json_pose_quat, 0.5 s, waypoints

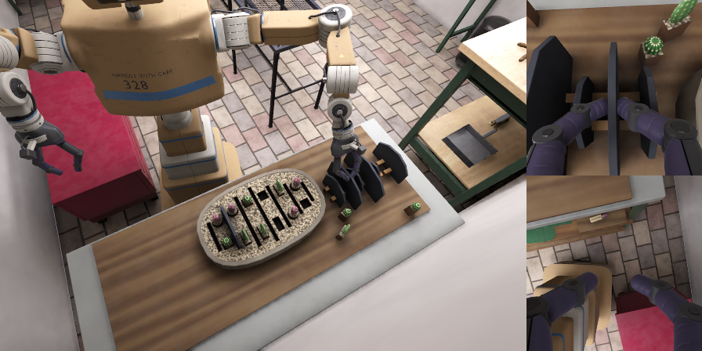R 367 -247 223, 24 0 -97, 0 -100 0, 31, tips 0 -24 146, 0 24 147. L 496 541 109, 54 18 -83, 28 -96 -3, 3, tips 0 8 145, 0 -11 146. Base. Camera 820 168 872, -44 12 -89, 22 98 3
{"right": {"position": [0.367, -0.247, 0.223], "rotation": [0.001, 0.992, 0.001, 0.123], "gripper": 0.031, "thumb": [0.000, -0.024, 0.146], "index": [0.000, 0.024, 0.147]}, "left": {"position": [0.496, 0.541, 0.109], "rotation": [0.053, -0.946, -0.131, -0.291], "gripper": 0.003, "thumb": [0.000, 0.008, 0.145], "index": [0.000, -0.011, 0.146]}, "base": [0.000, 0.000, 0.000]}

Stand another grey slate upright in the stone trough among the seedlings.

{"right": {"rotation": [0.000, 0.992, 0.001, 0.123], "thumb": [0.000, -0.023, 0.146]}, "left": {"position": [0.496, 0.539, 0.160], "gripper": 0.000, "thumb": [0.000, -0.013, 0.133], "index": [0.000, 0.021, 0.127]}}
